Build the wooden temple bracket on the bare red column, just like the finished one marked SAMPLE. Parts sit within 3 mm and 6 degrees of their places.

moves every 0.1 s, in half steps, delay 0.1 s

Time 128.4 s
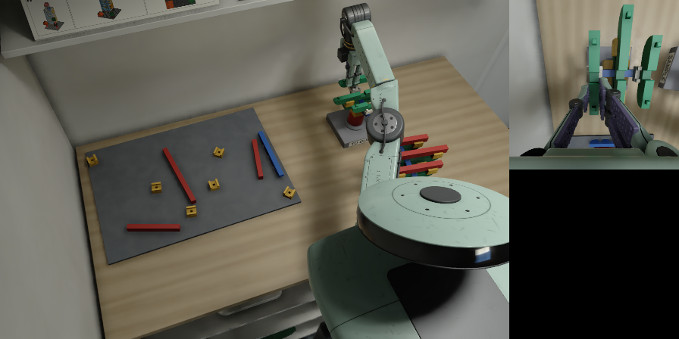C555 R579766528513599504534500406015e584728439

R500502500
hold
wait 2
R500502500
R500506500
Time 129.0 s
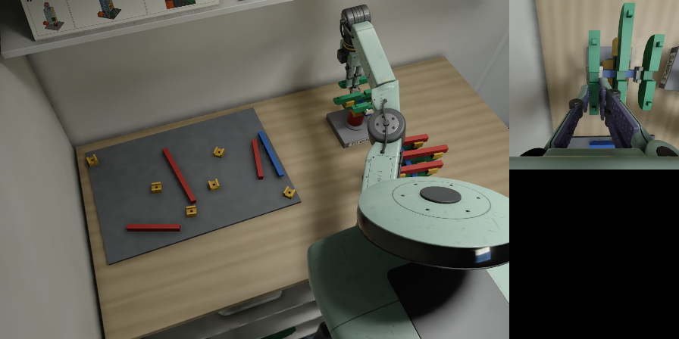C555 R579767528513599504534500406015e585728439

R500510500
R500508500
R500508500
R500508500
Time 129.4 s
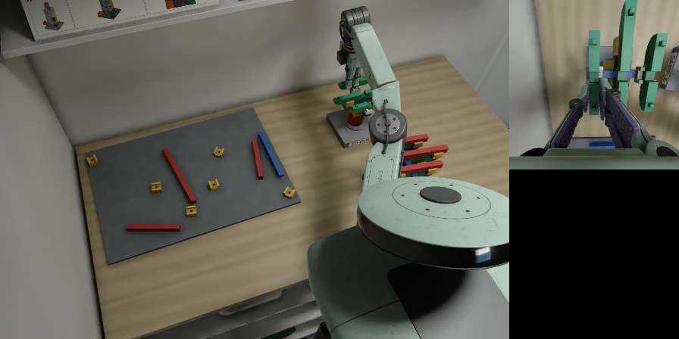C555 R579768528513599504534500406015e586728439

R500508500
R500506500
R500506500
R500506498
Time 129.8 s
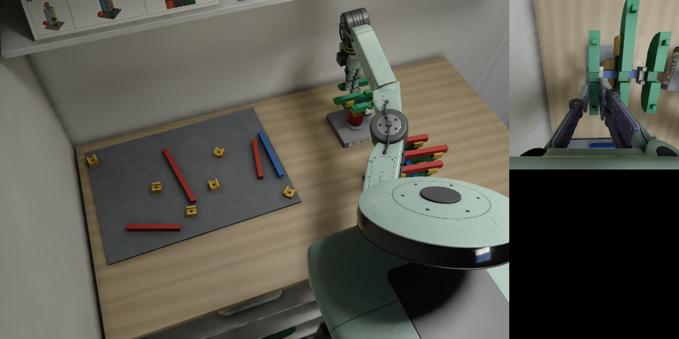C555 R579770528513599504534500406015e587729439

hold
R500502500
hold
hold
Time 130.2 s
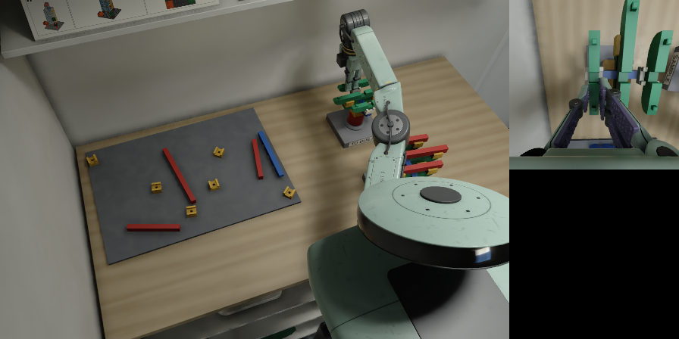C555 R579771528513599504534500406015e588729438

hold
R500500500500500500510
hold
hold
hold
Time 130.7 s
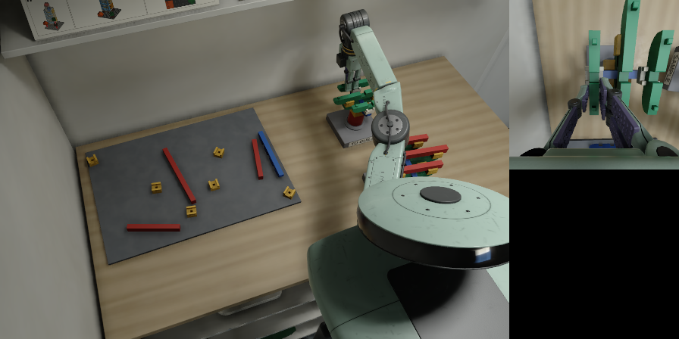C555 R579771528513599504534500406018e588729439

hold
hold
R500482500
R500464500
R496452496500496500500
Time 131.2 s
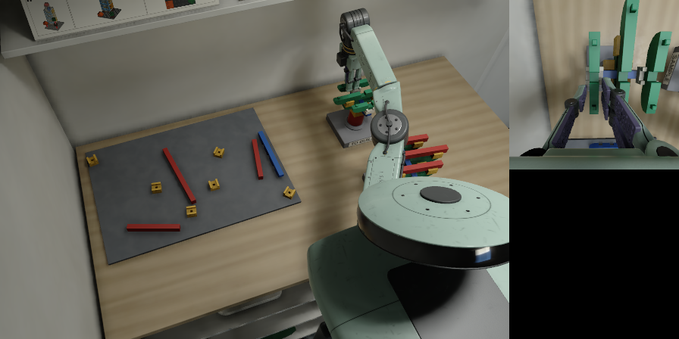C555 R579768528513599504534500406025e587729439

R493454491500490500500
R481460479500484500500
R468472466498480502505
R454488449496472502500
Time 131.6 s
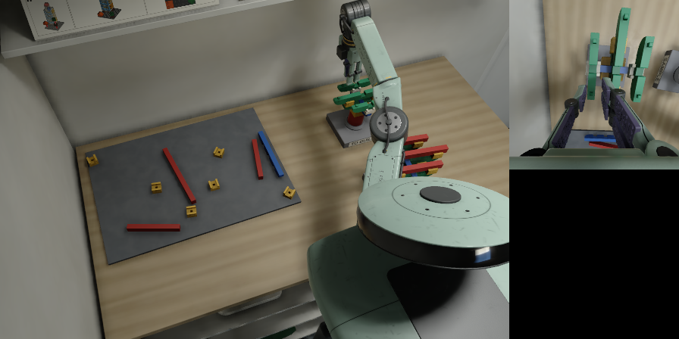C555 R577760526513599505540500408025e586725437

R442500438496466502500
R437508431494462502500
R440512436494462502500
R440518438494460502500
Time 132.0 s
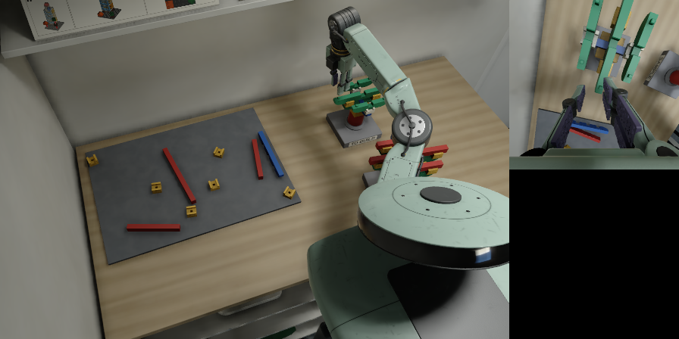C555 R565760512511599505562498421030e597719431

R444520442494460502500
R446522442494460502500
R446524444492460501500
R448526444492460501500e518528505
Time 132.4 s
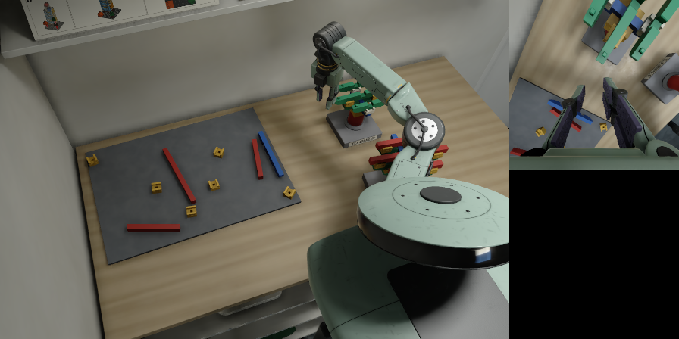C555 R554764500509599505581495442030e603718427

R450528446494460500500e515536511
R452530446494460500500e511530509
R450530446494460500500
R450532446494460500500
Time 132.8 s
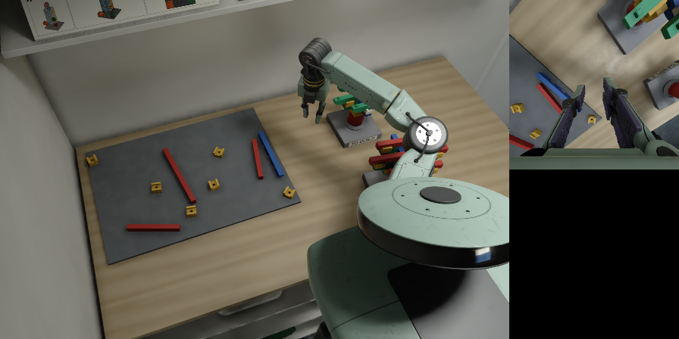C555 R545769491509600504593493464030e606723428

R450534446496460498500
R450538446496460498500
R450540446494460498500
R450544446494460498500
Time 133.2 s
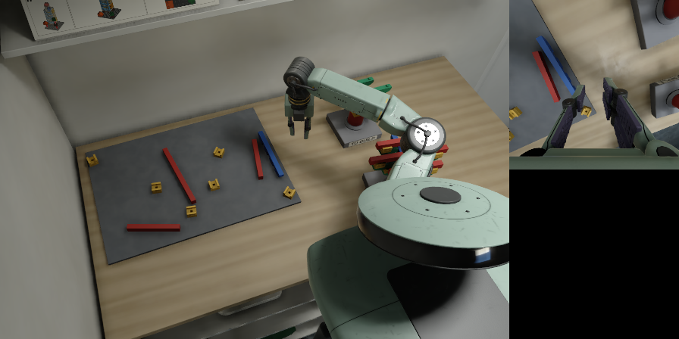C555 R534777478510599504599491496030e605725430

R448550446496460498500
R453552451496464498500
R461556455496468498500
R470554468498474498500
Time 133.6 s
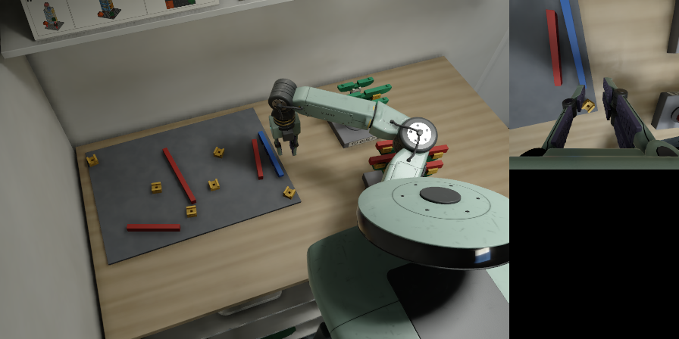C555 R524787467511599504597489523030e602729433

R481546481498482498500
R491534491498490500500
R496524496
R500514500500498500500
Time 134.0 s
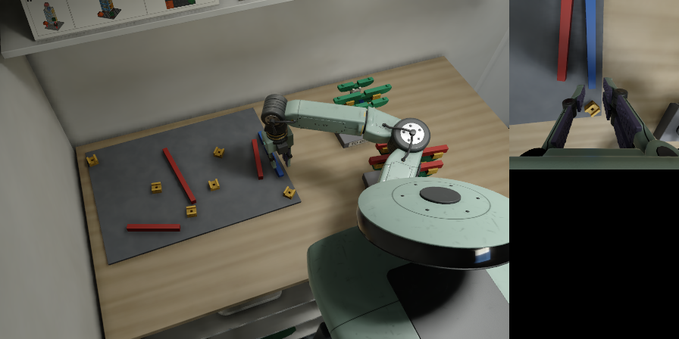C555 R520796463511599504593488534030e600733436

R502508500
R500502500500500500500
R500500500
hold
hold
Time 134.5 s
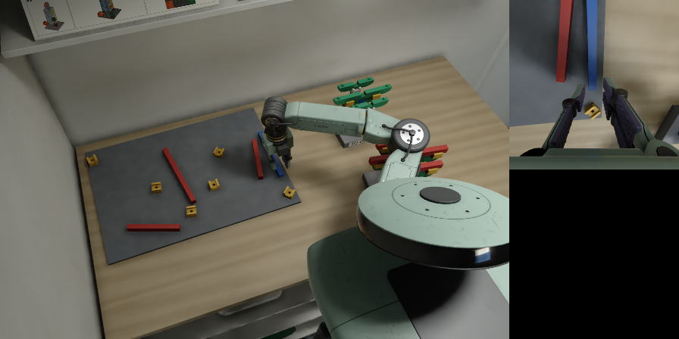C555 R520797463511599504593488535030e600734436

R502516500
R502534502500498500500
R502544502
R500542500
R500534498
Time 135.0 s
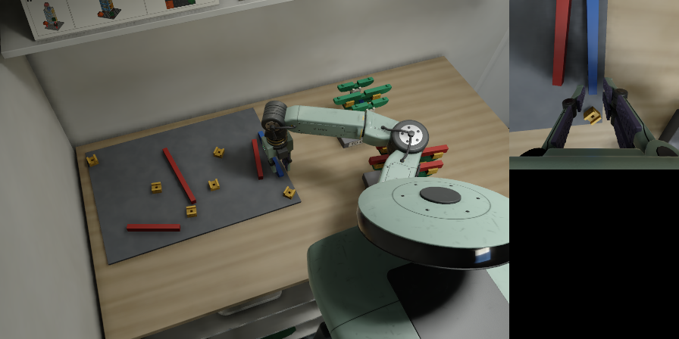C555 R520803464511599504593488535030e600737436

R500526500
R500514500
hold
R500500500
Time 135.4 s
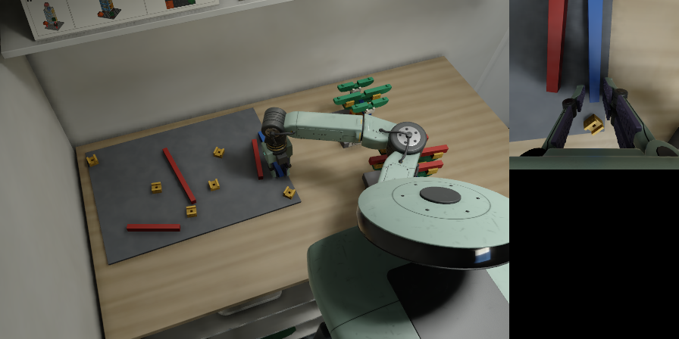C555 R520808464511599504593488535030e600740437

R500500500500500500470
hold
hold
hold
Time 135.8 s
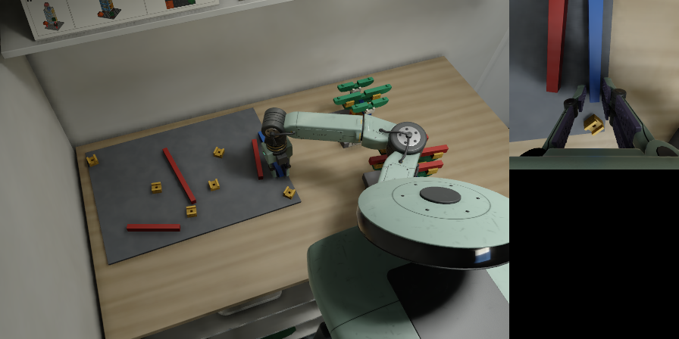C555 R520809463511599504593488535024e600740437

hold
hold
hold
hold
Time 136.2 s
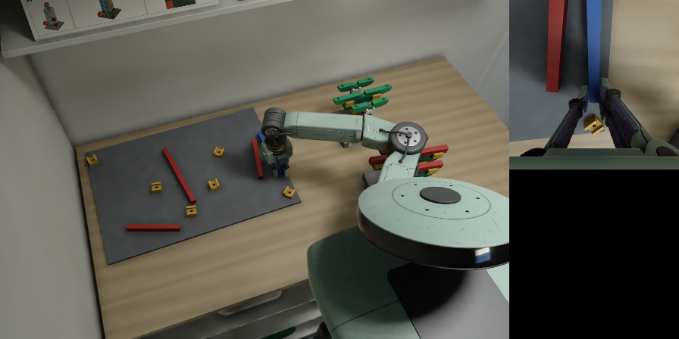C555 R520808463511599504593488535015e600740437

hold
hold
R500480502
R502458502
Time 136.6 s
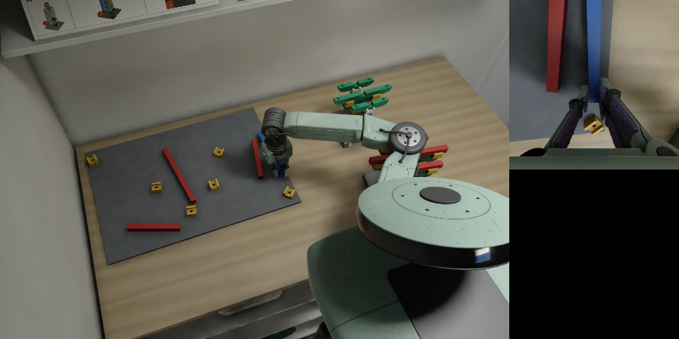C555 R520808463511599504593488535015e600740437

R506436502500500502500
R512422505e513476487
R523408510500500502500e517470481
R533402516498502504500
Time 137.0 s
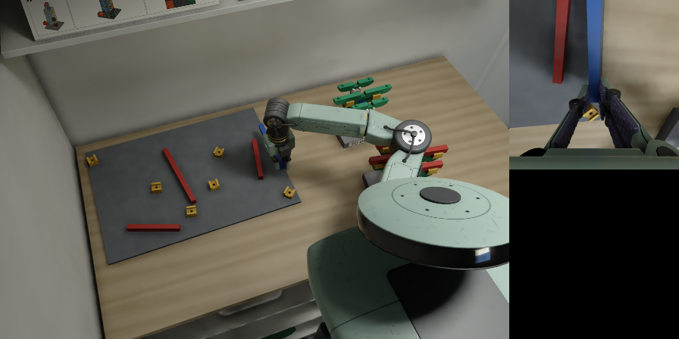C555 R522797464510599504593489535015e602735435

R548402523
R560412526498500504500
R570422531
R580430536500500502500
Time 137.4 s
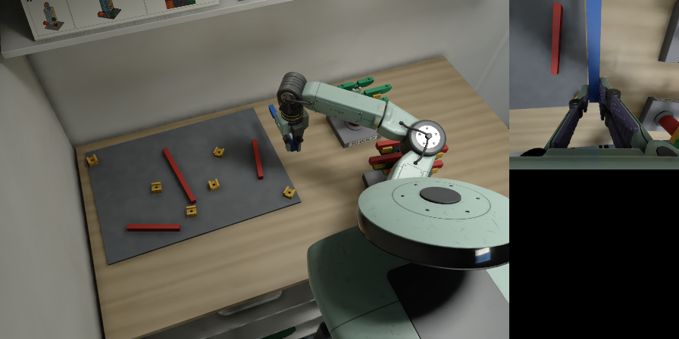C555 R531777468508600503593492535015e608728429

R585440540498500502500
R589452542498502504500
R595458545
R599468543500500502500
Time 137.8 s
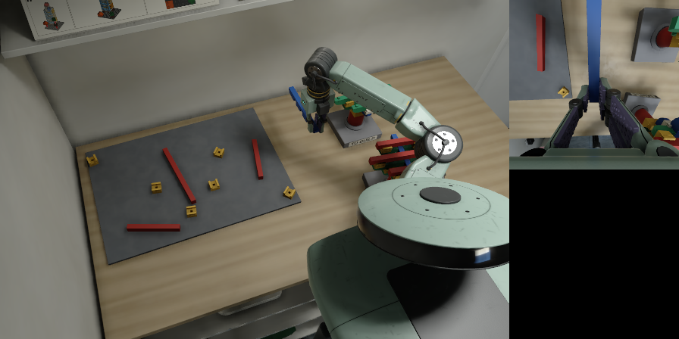C555 R548764477505600501594495535015e615726423

R599474545500500502500
R601482547500500504500
R601488547
R597494545500500502500
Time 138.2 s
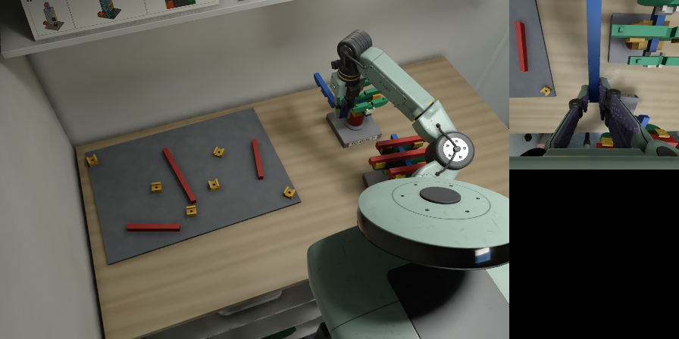C555 R566759485503600501594497535015e621726419

R591500541
R582506538500502502500
R572510533
R556514526
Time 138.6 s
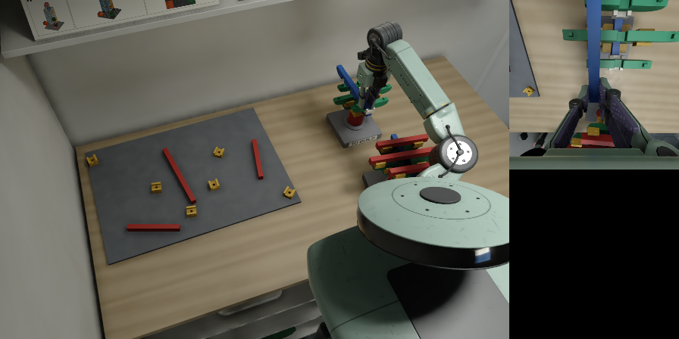C555 R587758495500600500594500534015e623728418

R537520519
R521524512
R510522505
R504516502
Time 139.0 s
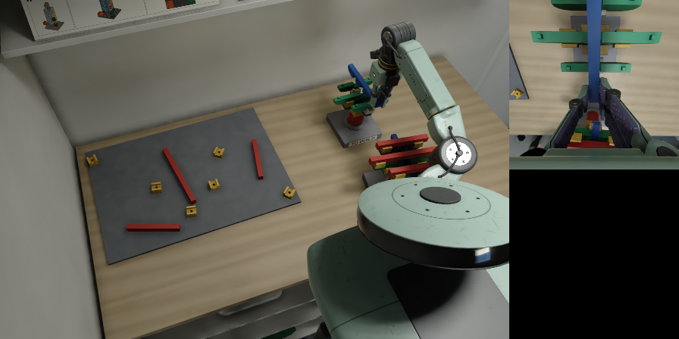C555 R596762499500600500594500534015e623730418

R500508500
R498504500
hold
hold
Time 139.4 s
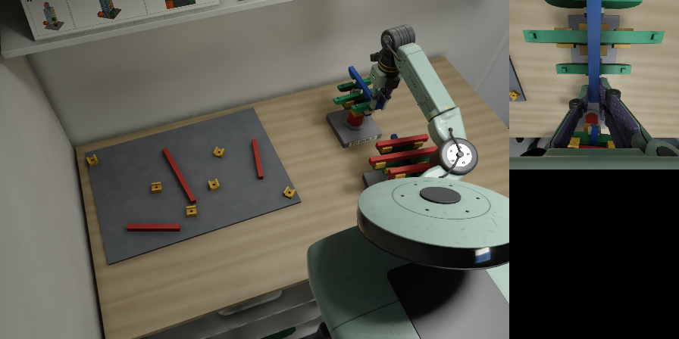C555 R596764499500600500594500534015e624732418

R500500500
hold
R500500500500500502500
R500502500
R502504500500500504500
R500510500
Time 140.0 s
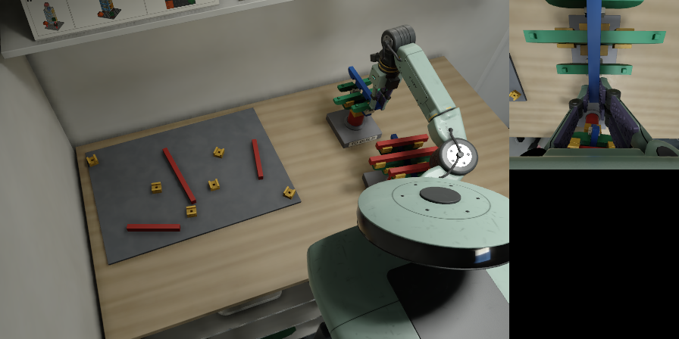C555 R596765499500600500594501534015e624732418

R500514500
Re502498498
R500504500
hold
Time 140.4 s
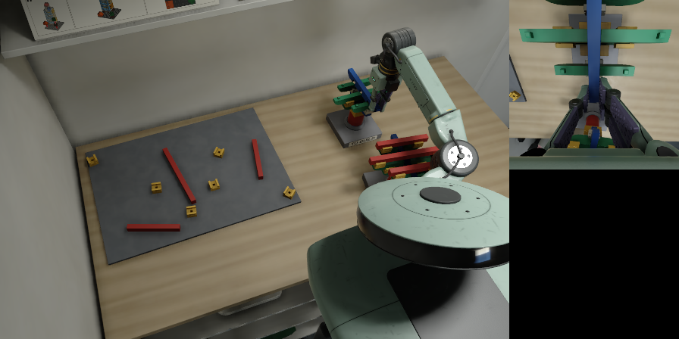C555 R596767499498600499594502534015e625733418

hold
R500504500
R500508500
R502510500
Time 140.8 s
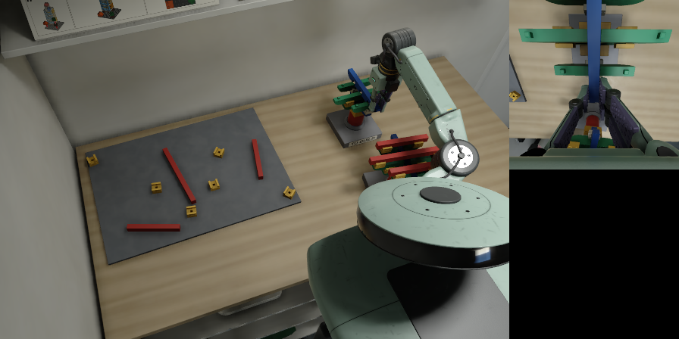C555 R596767499498600500594502534015e625733418

R500508500
R500508500
R500508500
R500510500
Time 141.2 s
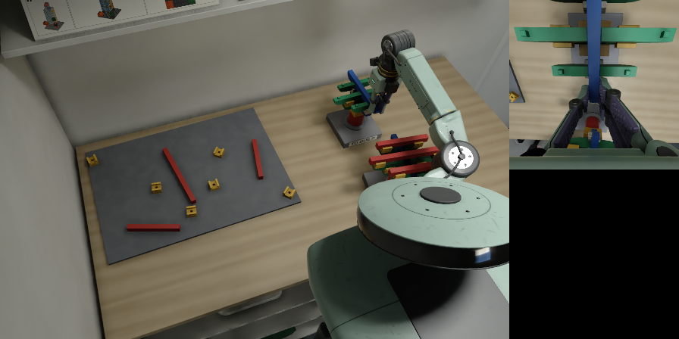C555 R597769499498600500594502534015e626733417

R500510500498500500500
R498508500
R498506500
R500504500
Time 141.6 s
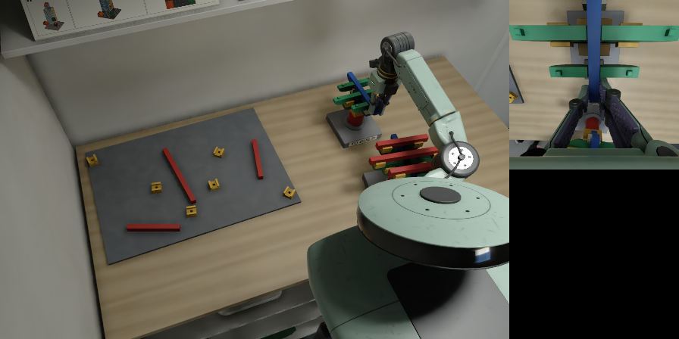C555 R597771499498600499594502534015e626734418

hold
hold
hold
R500500500500500500510
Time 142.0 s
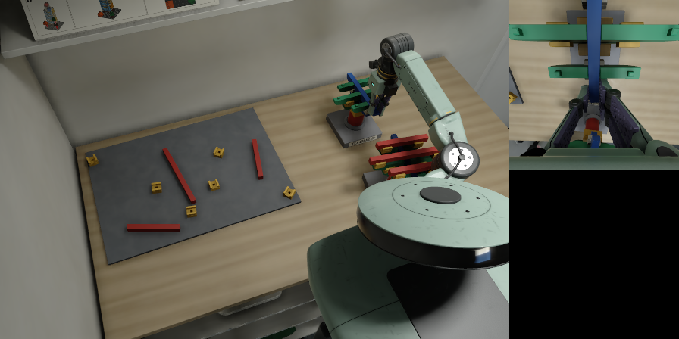C555 R596771499498600499594502534015e626735417

hold
hold
hold
hold
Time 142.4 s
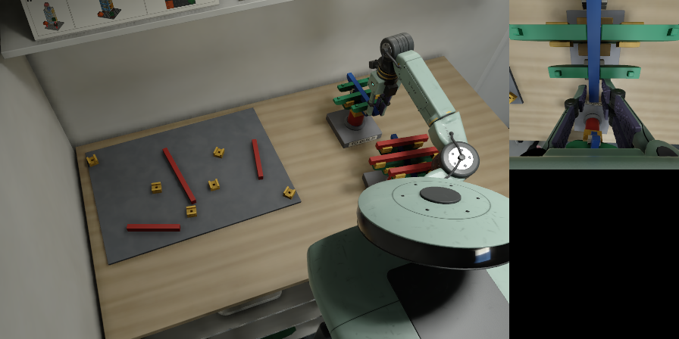C555 R596771499498600499594502534025e626735417

hold
R500482500
R500464500
R498454500
R498458500
R500474500
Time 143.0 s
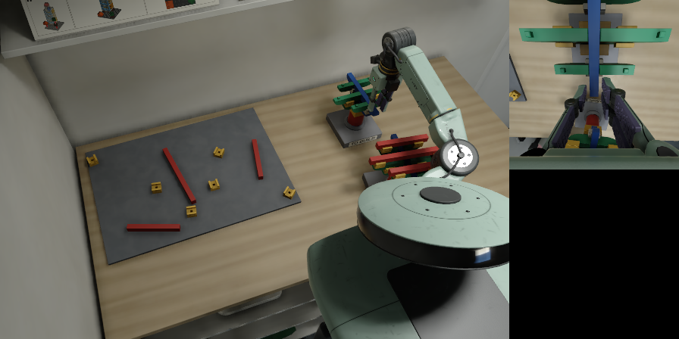C555 R596765499498600499594502534025e625732418

hold
hold
hold
R500500500 B500502500
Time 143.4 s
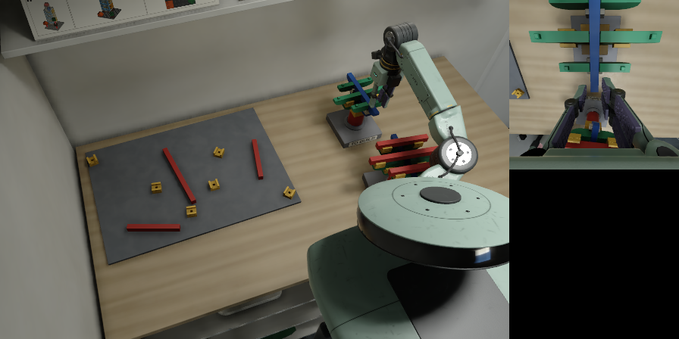C555 R596762499498600499594502534025e624730418

B500505500
B500510500
B500516500
B500522500
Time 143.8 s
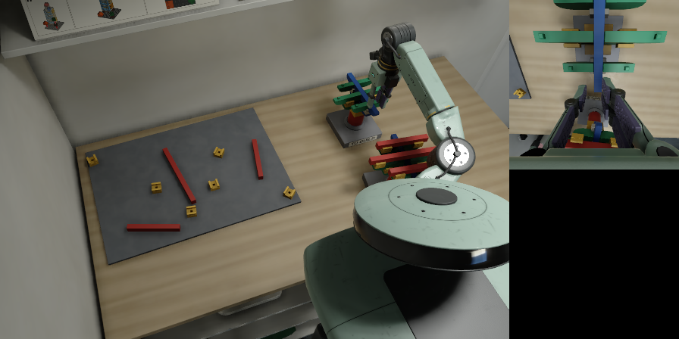C555 R594762498498600499594502534025e622730417

B500528500
B500532500
B500535499
B500538499
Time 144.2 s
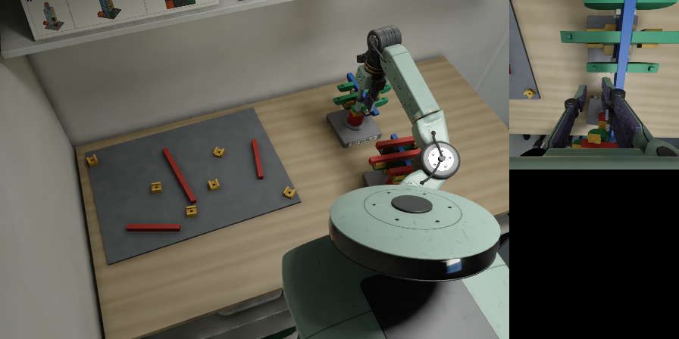C555 R583762494498600499594502534025e612730414

B500541499
B500544500
B500544500
B499545500
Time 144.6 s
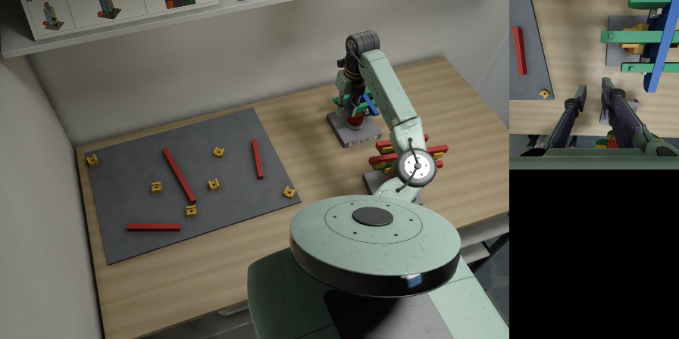C555 R567762489498600499594502534025e596730408

B499544500
B500544499
B500542499
B500539500
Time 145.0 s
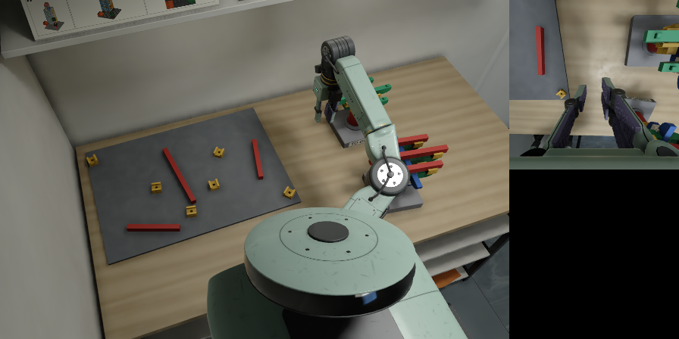C555 R550762482498600499594502534025e579730402

B500536500
B500531500
B500528499
B500522500
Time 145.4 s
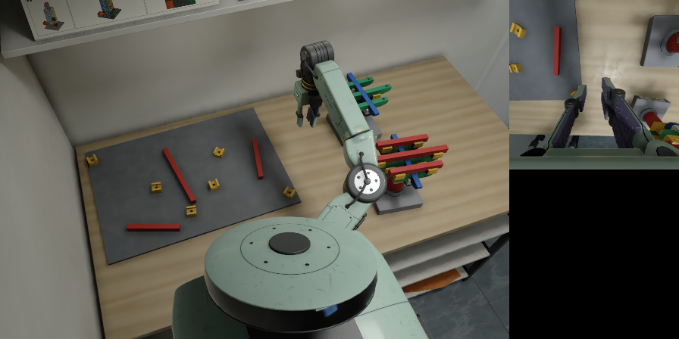C555 R537762478498600499594502534025e565730397

B500517500
B500511500
B500505500
hold
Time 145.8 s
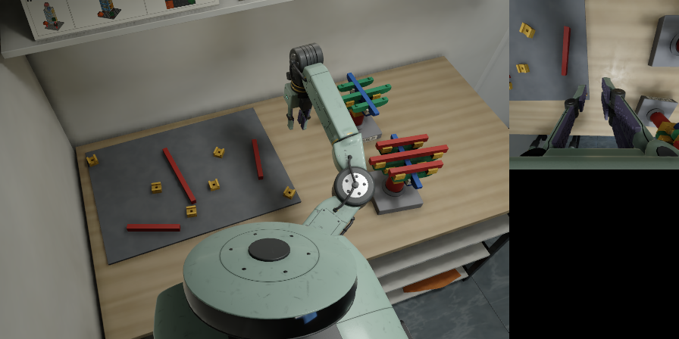C555 R531762476499600499594502534025e558730394

hold
R490492499500496500519
R478486501500490500500
R456490501498482500500
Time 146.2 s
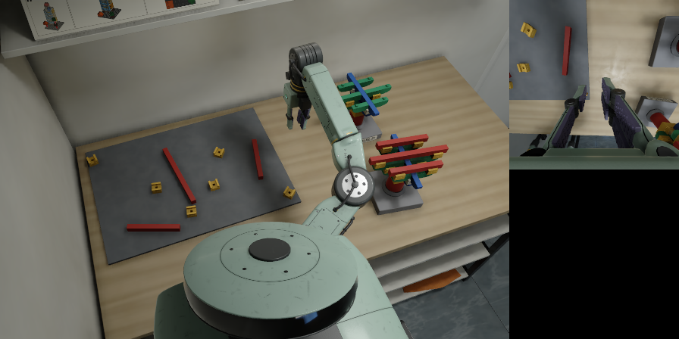C555 R531762475498600499594502534025e558730395

R438500500498474498500
R424506499496466498500
R420508499496462498500
R420512501496460498500
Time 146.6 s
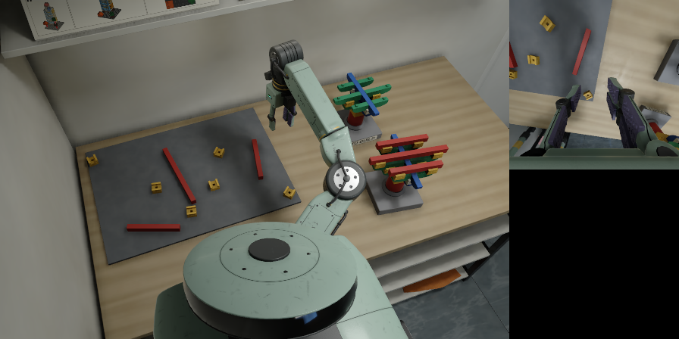C555 R517761475500600497585502553044e553729398

R422512501498460498500
R424512501498460498500
R430512499498462498500
R428514499498460498500
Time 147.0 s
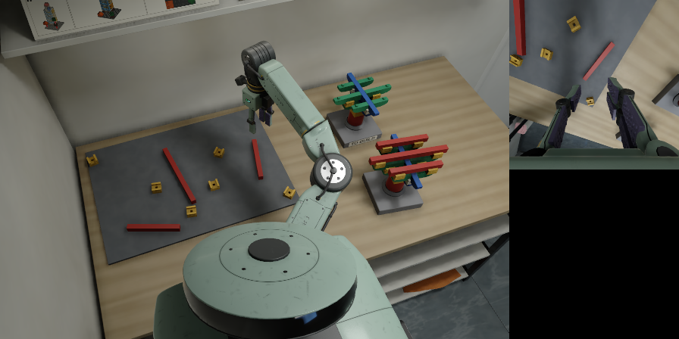C555 R501763475503600495566501575044e546730404

R432514499498460498500
R432512499498460496500
R432512499498460496500e457484517
R434512500498462496500e457482513
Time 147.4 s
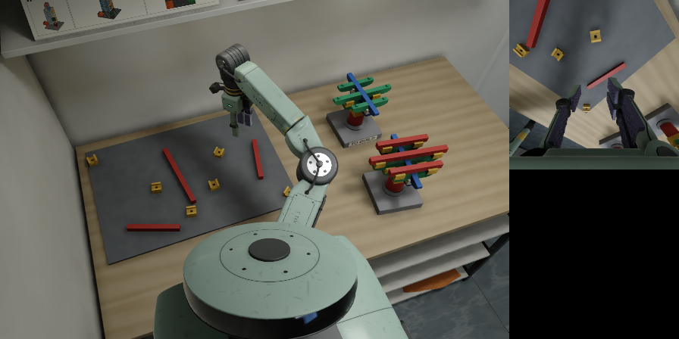C555 R487766475507600495542501591044e538731409

R436512500498462498500
R438512502500460498500
R438514502500460496500
R438514500500462496500
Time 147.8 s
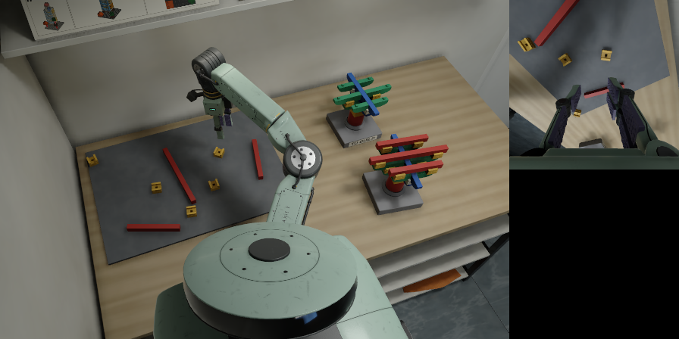C555 R473769475511599497515501599044e529729413

R438512500500460496500
R440512500500460498500
R438512500500460498500
R440512500502462496500
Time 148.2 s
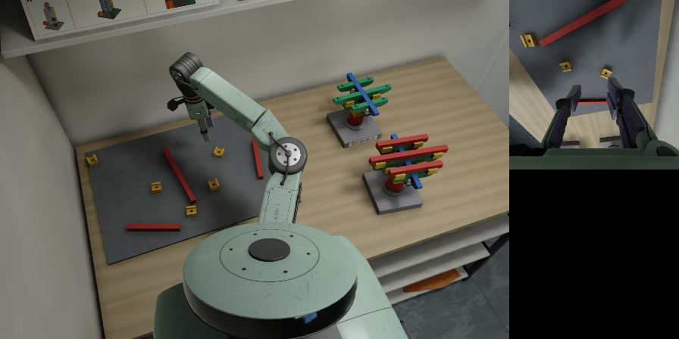C555 R461772475514599500487502599044e520730416

R438512500502460496500
R440514500502460496500
R440514502502460498500
R440514500502460498500
